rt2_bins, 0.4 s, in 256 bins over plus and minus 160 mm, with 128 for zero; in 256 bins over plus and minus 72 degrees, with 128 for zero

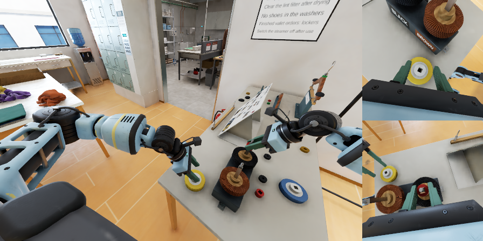R 612 -86 953, 15 55 -82, 97 -26 1, 27. L 467 88 864, 17 -54 -82, -95 -30 0, 55. Base. Camera 195 35 1322, 73 32 -60, 40 -92 0

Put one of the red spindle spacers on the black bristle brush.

0 128 128 103 128 128 128 221 128 128 128 128 128 128 128 128 128 128
